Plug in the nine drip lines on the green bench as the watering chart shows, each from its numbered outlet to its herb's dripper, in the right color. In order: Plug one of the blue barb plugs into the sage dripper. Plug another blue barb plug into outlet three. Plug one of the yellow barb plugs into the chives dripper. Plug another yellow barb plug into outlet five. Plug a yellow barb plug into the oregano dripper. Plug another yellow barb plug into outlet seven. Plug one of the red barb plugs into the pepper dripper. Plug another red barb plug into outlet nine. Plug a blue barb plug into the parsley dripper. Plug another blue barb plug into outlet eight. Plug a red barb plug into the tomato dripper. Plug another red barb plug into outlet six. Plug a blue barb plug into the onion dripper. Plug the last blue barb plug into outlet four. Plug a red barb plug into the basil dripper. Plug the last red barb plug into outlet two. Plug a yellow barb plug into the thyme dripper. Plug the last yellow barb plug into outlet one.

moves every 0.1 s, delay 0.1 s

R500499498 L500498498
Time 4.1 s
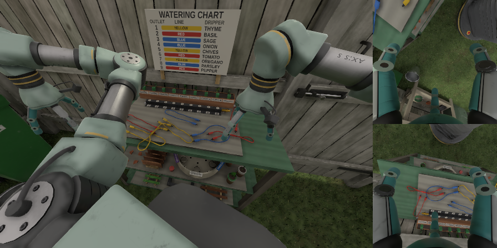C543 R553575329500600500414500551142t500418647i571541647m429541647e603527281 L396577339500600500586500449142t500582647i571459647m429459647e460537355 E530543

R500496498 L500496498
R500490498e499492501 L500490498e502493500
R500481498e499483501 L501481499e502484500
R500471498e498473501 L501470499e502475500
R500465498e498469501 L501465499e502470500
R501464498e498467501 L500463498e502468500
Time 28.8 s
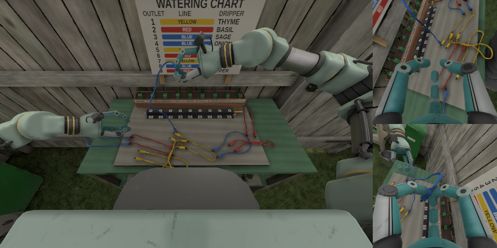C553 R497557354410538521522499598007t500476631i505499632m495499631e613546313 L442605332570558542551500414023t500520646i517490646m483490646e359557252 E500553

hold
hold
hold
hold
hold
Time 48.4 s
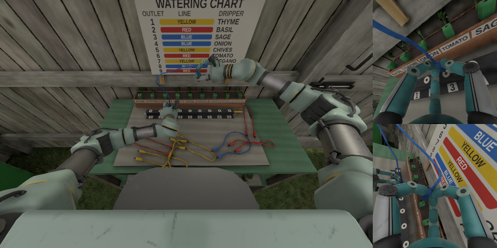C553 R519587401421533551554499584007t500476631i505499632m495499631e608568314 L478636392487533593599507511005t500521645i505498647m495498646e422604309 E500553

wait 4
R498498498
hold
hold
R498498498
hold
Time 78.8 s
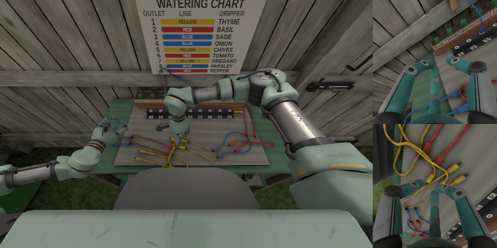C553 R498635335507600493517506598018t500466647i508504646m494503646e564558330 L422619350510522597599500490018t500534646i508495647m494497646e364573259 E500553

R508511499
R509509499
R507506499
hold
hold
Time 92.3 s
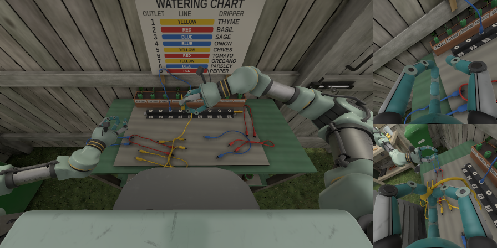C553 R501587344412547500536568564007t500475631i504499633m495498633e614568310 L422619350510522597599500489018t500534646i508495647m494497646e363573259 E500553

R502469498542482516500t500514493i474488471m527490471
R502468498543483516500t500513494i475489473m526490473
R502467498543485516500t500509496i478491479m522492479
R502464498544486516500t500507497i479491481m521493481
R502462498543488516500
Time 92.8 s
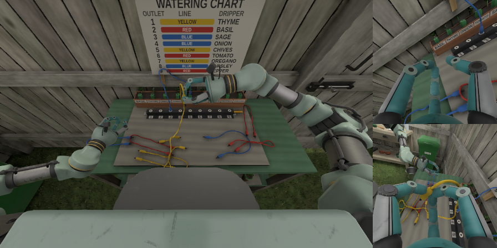C553 R502575343404528499507526596008t500475632i504499633m495498633e615575307 L422618350510522597599500489018t500534646i508495647m494497646e363573259 E500553

R502460497534492513500t500508496i479491480e495507501
R502461497523495509500e498497503
R502463497
R502468498
R501472498
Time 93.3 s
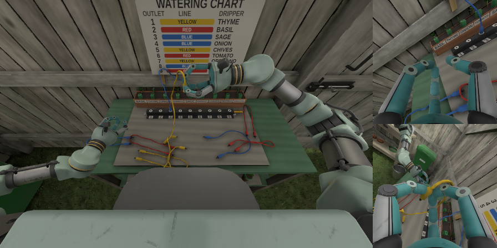C553 R502560343401516498496490599008t500474632i504499633m495497633e614577307 L422618350510522597599500489018t500534646i508495647m494497646e363573259 E500553

R501476498
R501479498
R501481499
R501482499
R501482499
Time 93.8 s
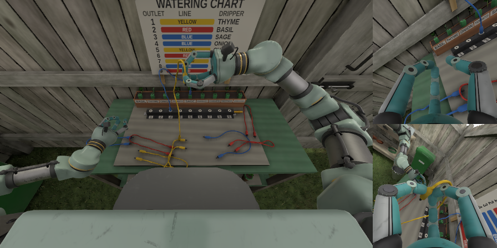C553 R502552343401516498496489599008t500474632i504499633m495497633e614572309 L422619350510522597599500489018t500534646i508495647m494497646e363573259 E500553

R501482499
R501482498
R501482498
R501483498
R501485499
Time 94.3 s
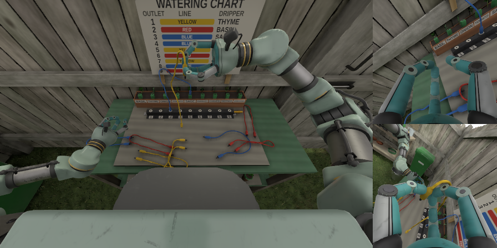C553 R502546343401516498496490599008t500474632i504499633m495497633e614568310 L422619350510522597599500489018t500534646i508495647m494497646e363573259 E500553

R501487499
R501490499
hold
hold
hold
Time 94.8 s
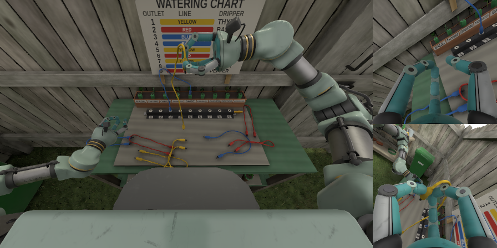C553 R502542343401516498496490599008t500474632i504499633m495497633e613566311 L422619350510522597599500489018t500534646i508495647m494497646e363573259 E500553

hold
hold
hold
hold
hold
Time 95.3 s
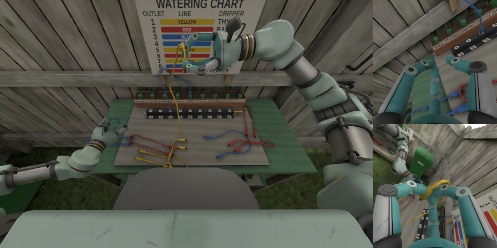C553 R502542343401516498496489599008t500474632i504499633m495497633e613566311 L422618350510522597599500489018t500534646i508495647m494497646e363573259 E500553

hold
hold
hold
hold
hold
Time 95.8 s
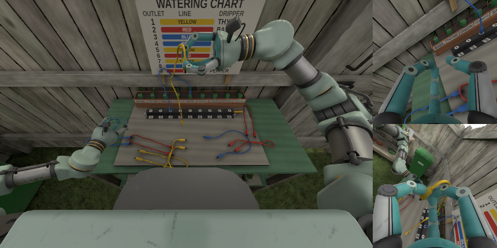C553 R502542343401516498496489599008t500474632i504499633m495497633e613566311 L422618350510522597599500489018t500534646i508495647m494497646e363573259 E500553

hold
hold
hold
hold
hold
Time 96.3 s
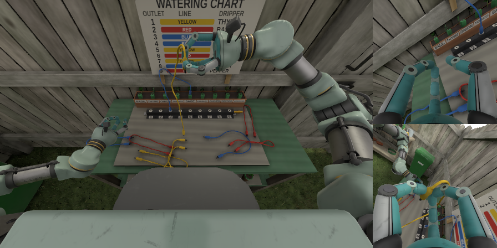C553 R502542343401516498496489599008t500474632i504499633m495497633e613566311 L422619350510522597599500489018t500534646i508495647m494497646e363573259 E500553

hold
hold
hold
hold
hold
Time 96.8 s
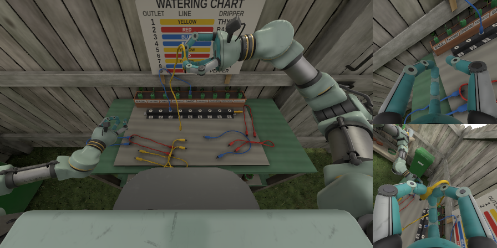C553 R502542343401516498496489599008t500474632i504499633m495497633e613566311 L422618350510522597599500489018t500534646i508495647m494497646e363573259 E500553

hold
hold
hold
hold
hold
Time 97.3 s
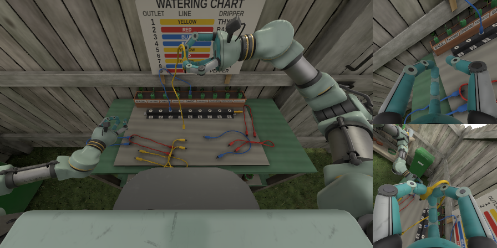C553 R502542343401516498496489599008t500474632i504499633m495497633e613566311 L422619350510522597599500489018t500534646i508495647m494497646e363573259 E500553

hold
hold
hold
hold
hold
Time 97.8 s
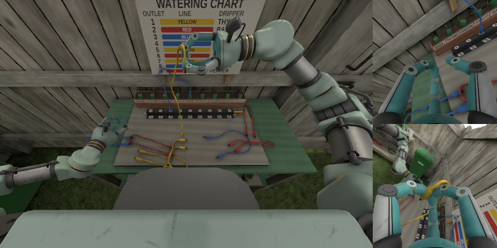C553 R502542343401516498496489599008t500474632i504499633m495497633e613566311 L422619350510522597599500489018t500534646i508495647m494497646e363573259 E500553

hold
hold
hold
hold
hold
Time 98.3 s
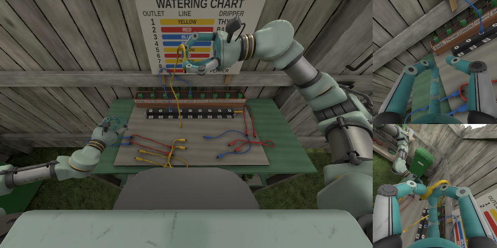C553 R502542343401516498496489599008t500474632i504499633m495497633e613566311 L422618350510522597599500489018t500534646i508495647m494497646e363573259 E500553

hold
hold
hold
hold
hold
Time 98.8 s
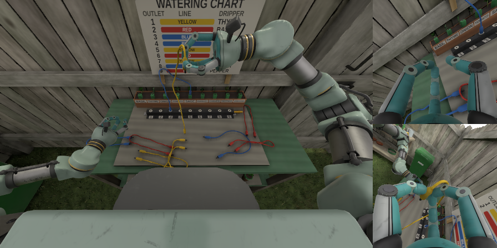C553 R502542343401516498496489599008t500474632i504499633m495497633e613566311 L422619350510522597599500489018t500534646i508495647m494497646e363573259 E500553

hold
hold
hold
hold
hold
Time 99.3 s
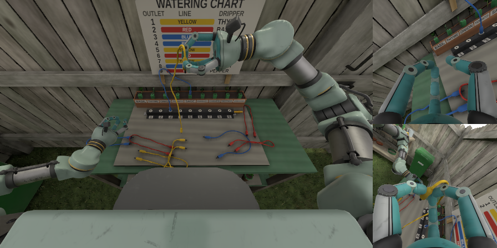C553 R502542343401516498496489599008t500474632i504499633m495497633e613566311 L422618350510522597599500489018t500534646i508495647m494497646e363573259 E500553

hold
hold
hold
hold
hold
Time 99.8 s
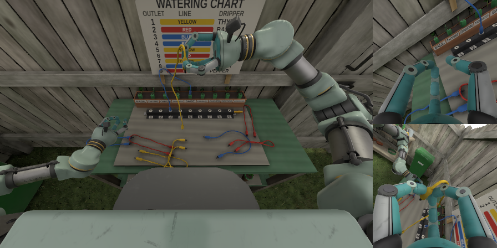C553 R502542343401516498496489599008t500474632i504499633m495497633e613566311 L422619350510522597599500489018t500534646i508495647m494497646e363573259 E500553

hold
hold
hold
hold
hold
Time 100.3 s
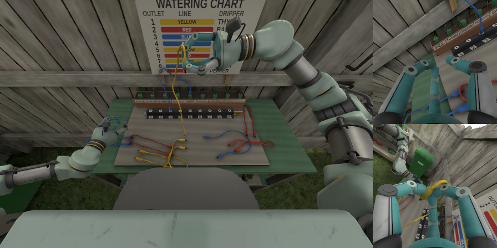C553 R502542343401516498496489599008t500474632i504499633m495497633e613566311 L422619350510522597599500489018t500534646i508495647m494497646e363573259 E500553

hold
hold
hold
hold
hold
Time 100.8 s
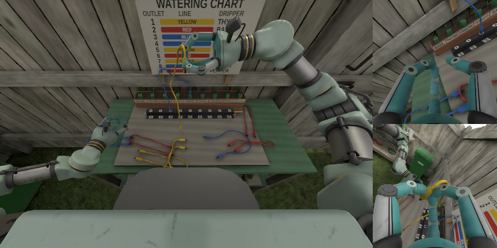C553 R502542343401516498496489599008t500474632i504499633m495497633e613566311 L422618350510522597599500489018t500534646i508495647m494497646e363573259 E500553

hold
hold
hold
hold
hold
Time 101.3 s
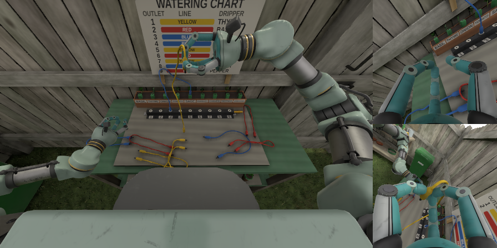C553 R502542343401516498496489599008t500474632i504499633m495497633e613566311 L422619350510522597599500489018t500534646i508495647m494497646e363573259 E500553

hold
hold
hold
hold
hold
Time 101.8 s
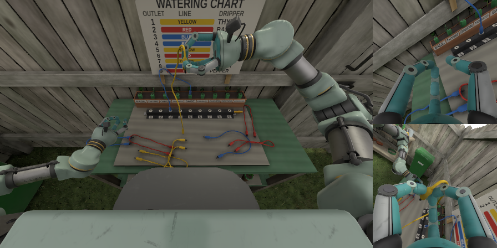C553 R502542343401516498496489599008t500474632i504499633m495497633e613566311 L422618350510522597599500489018t500534646i508495647m494497646e363573259 E500553

hold
hold
hold
hold
hold
